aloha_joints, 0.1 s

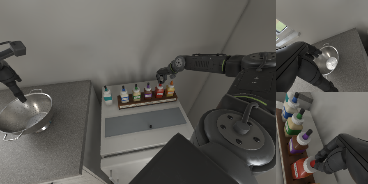R joints 85 92 -109 88 107 -30 -24, 445 -541 170, 0 0 -100, 99 15 0, 8, tips 11 26 105, 20 44 106, 5 48 105, -8 34 50, -18 33 45. L joints 135 23 -116 107 -89 66 -98, 510 32 448, 0 0 -100, -100 0 0, 81, tips 13 10 103, 18 -89 104, 3 -90 105, -11 -90 102, -24 -88 86. Torso joints 870. Base. Head -42 47. Camera 113 -55 690, 51 -45 -73, -67 -75 0
[2.357, 0.401, -2.022, 1.859, -1.556, 1.156, -1.714, 1.00, 0.013, 0.010, 0.103, 0.018, -0.089, 0.104, 0.003, -0.090, 0.105, -0.011, -0.090, 0.102, -0.024, -0.088, 0.086, 1.478, 1.602, -1.907, 1.531, 1.874, -0.525, -0.427, 0.09, 0.011, 0.026, 0.105, 0.020, 0.044, 0.106, 0.005, 0.048, 0.105, -0.008, 0.034, 0.050, -0.018, 0.033, 0.045, 0.870, 0.000, 0.000, 0.000, -0.728, 0.819]

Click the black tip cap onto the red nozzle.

[2.356, 0.400, -2.022, 1.859, -1.555, 1.156, -1.714, 1.00, 0.013, 0.010, 0.103, 0.018, -0.089, 0.104, 0.003, -0.090, 0.105, -0.011, -0.090, 0.102, -0.024, -0.088, 0.086, 1.498, 1.625, -1.871, 1.554, 1.840, -0.580, -0.401, 0.19, 0.012, 0.022, 0.105, 0.019, 0.053, 0.106, 0.005, 0.054, 0.105, -0.008, 0.034, 0.051, -0.018, 0.033, 0.045, 0.870, 0.000, 0.000, 0.000, -0.726, 0.818]
